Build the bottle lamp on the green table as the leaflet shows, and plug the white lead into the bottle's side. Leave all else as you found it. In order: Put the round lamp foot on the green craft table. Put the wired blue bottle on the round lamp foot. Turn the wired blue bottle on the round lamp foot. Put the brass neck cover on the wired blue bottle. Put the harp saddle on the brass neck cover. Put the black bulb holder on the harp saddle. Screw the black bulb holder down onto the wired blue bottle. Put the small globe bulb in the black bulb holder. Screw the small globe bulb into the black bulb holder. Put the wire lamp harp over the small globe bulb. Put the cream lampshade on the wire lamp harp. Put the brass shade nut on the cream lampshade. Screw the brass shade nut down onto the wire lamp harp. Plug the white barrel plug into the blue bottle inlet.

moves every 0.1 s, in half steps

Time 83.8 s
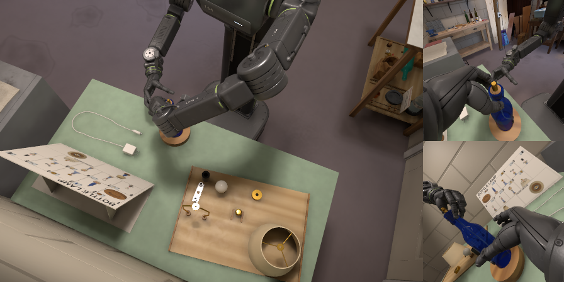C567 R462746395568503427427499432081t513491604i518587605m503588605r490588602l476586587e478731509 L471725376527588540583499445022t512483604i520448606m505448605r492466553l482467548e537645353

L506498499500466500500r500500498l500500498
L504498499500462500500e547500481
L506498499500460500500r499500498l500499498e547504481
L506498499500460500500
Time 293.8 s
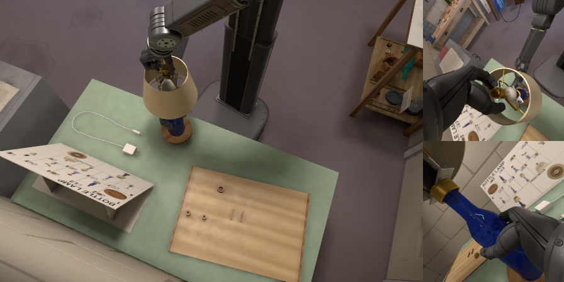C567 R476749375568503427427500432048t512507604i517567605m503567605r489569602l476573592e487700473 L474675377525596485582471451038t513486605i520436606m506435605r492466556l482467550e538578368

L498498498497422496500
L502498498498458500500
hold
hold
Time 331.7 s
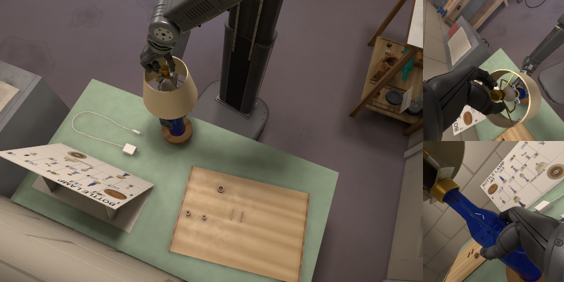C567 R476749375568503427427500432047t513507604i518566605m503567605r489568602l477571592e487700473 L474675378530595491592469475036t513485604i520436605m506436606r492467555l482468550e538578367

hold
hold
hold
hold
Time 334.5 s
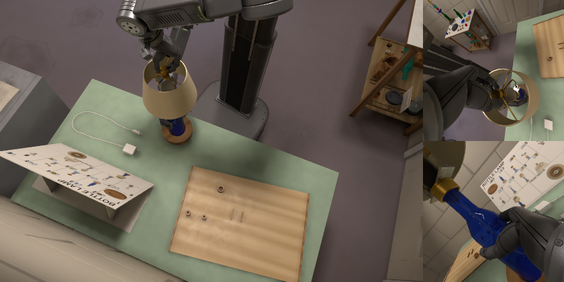C567 R476749375568503427427500432047t513506604i518566605m504567605r489568602l476570592e487700473 L474675378471595488411469466019t514478604i520445605m505447605r492467549l482467544e529594362

L502498500500516500500t500501500i499498500
Lt500501500i499498500m500498500
Rl500497501 Lt500502500i500498500m500498500
Lt500506500i500495500m500492500r500500501l500500501
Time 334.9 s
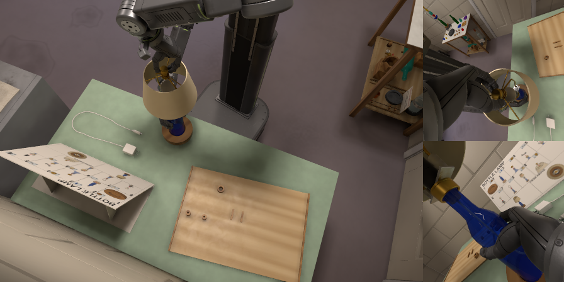C567 R476749375568503427427500432047t513506604i518566605m504567605r489568602l476571592e487700473 L474675377471595489410469470024t514480605i519443605m505444606r492467550l482467544e529594363

Lt499507500i500493500m500491500r500500503l500500503
Lt499505500i500494500
Lt499502500l501501502
Rt498517499l500498500 L502498502500482500500r500499503l501500503e498496502
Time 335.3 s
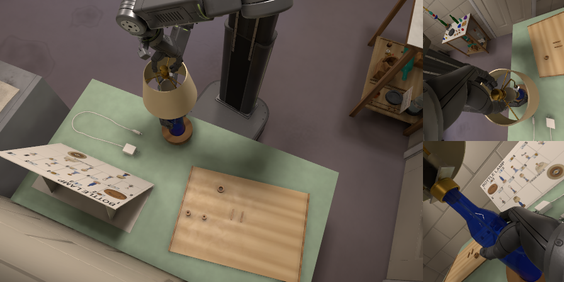C567 R476749375568503427427500432047t513506604i518566605m504567605r489568602l476571592e487700473 L474675378471595489410469469037t513485605i519436605m505436606r492467553l482468547e529594363

L503498504500450500500t499500500
L501498504500416500500
L499500504500386502500l500500501
L497500505500370502500e525504481
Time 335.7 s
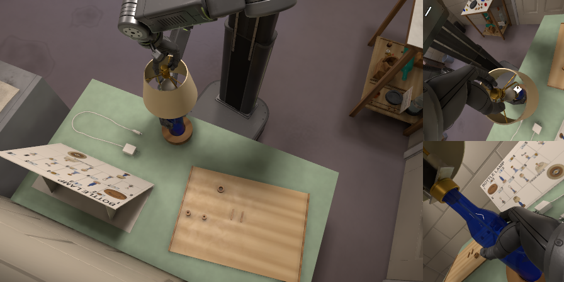C567 R476749375568503427427500432047t512507604i518566605m504567605r489568602l476571591e487700473 L474675377477595478429468437037t513485605i519436605m505435606r492466555l482467550e530593363

L497498505500362502500e539520467
L498498502500360502500e551536454
L498498502502358502500
L498500500502358502500
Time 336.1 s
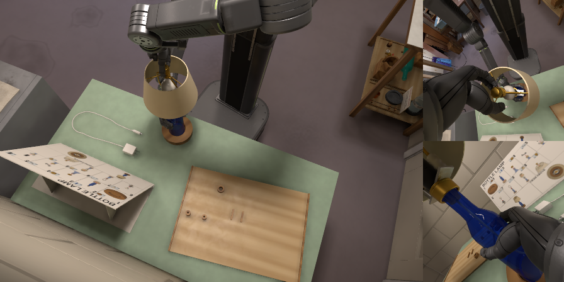C567 R476749375568503427427500432047t512507604i518566605m504567605r489568602l476571591e487700473 L474674377501595468505468406037t513485605i519436605m505435606r492466555l482467550e537596357

L496500501502356502500e529464503
L496498501500358502500e524456510
L496498501500358502500
Rt500517499m500496500r501497500l500496501 L496498501500366502500
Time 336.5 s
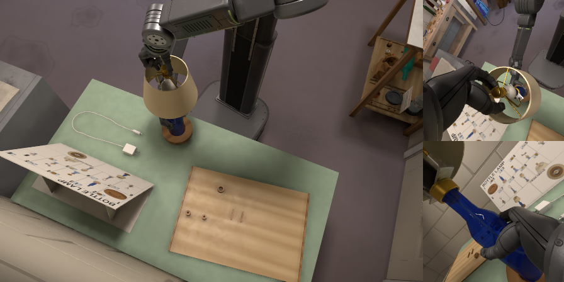C567 R476749375568503427427500432047t512507604i518566605m504567605r489568602l476571591e487700473 L474675377524595478573468439037t513485605i519436605m505435606r492466555l482467550e541589359

L498498502502378502500e470408583
L500498500502406502500
Rl499497500 L500496498500444502500
hold
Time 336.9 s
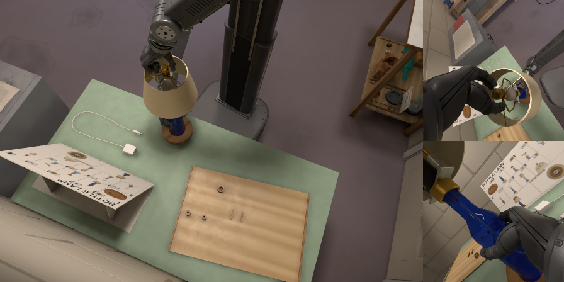C567 R476749375568503427427500432047t512507604i518566605m504567605r490568602l476571592e487700473 L474674378530595493593469481037t513485605i519436605m505435606r492466555l482467550e537575371

hold
L502500500500498500500
Rt501517499l500496501
hold
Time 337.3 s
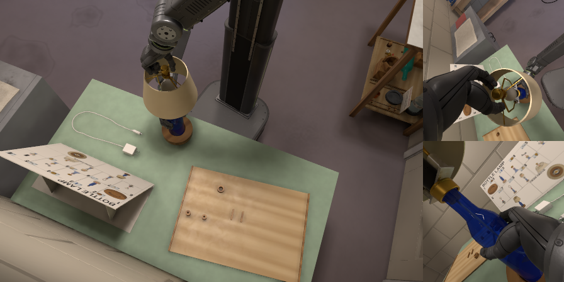C567 R476749375568503427427500432047t513507604i518566605m504567605r490568602l476571592e487700473 L474674377530595494594469483037t513485605i519436605m505435606r492466555l482467550e536574372

Lt500497500i500502500m500503500
L503500504t500495500i500505500m500506500
L503500506t500495500
Rl500498500 Lt500495500i500504500m500506500
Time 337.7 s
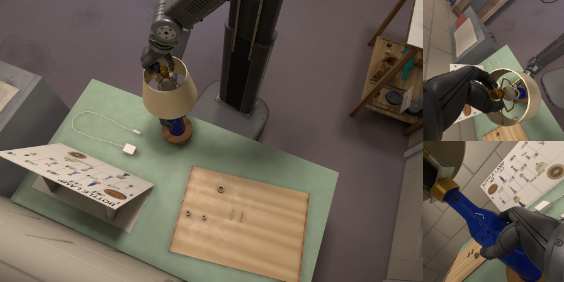C567 R476749375568503427427500432047t513506604i518566605m504566605r490568602l476571592e487700473 L474675378530595494594469483028t513481605i519440605m505441606r492466555l482467550e536574373

Lt500496500i500504500m500506500
Lt500496500i500504500m500506500
L502498502500502500500t500496500i500504500m500506499
Rr500497499l500496501 Lt499500500i500504500m500501499
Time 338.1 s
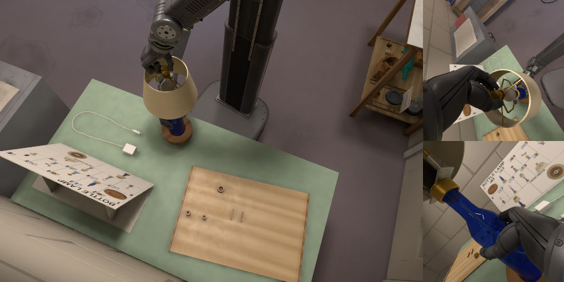C567 R476749375568503427427500432047t513506604i518566605m504566605r490568602l476571591e487700473 L474675378530595494593469482021t513478605i519445605m506445606r492466555l482467550e536574373

L502498502500508500500t500501500i500504500
L503500504500530500500i500505500
Rl500497500 L503500506500560500500t500494499i500501500m500504499
L503500506500592500500t501486497i500503499m500507498r500500499l500500499
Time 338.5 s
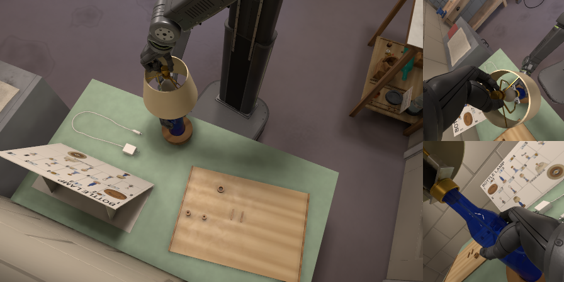C567 R476749375568503427427500432047t513506604i518566605m504566605r490568602l476571592e487700473 L474675378529595487588469463020t513478605i520447606m506445605r492466555l482467550e538577369

L505498503500616500500t501481495i499504498m499509497r500500497l500500498e527598416
L504498501500628500500i499506497l501500498
L506498501500634500500t500482494i499507497m499511496l501500498
L507498503500636500500t500484494r500500498l501500498
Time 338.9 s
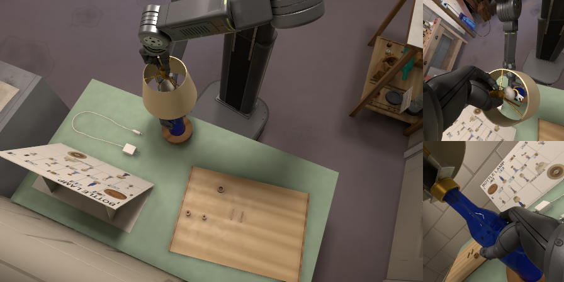C567 R476749375568503427427500432047t513507604i518566605m504566605r490568602l476571591e487700473 L474675378513595471541468414016t514475604i520447605m504445606r492466552l483467547e541592357

L507498505500636500500r499500498l500500498
L505498503500636500500m500511495r499500498l500500498
L505498503500638498500e463526509
L504498501500638498500t499485495r500499498l500500498e459506520
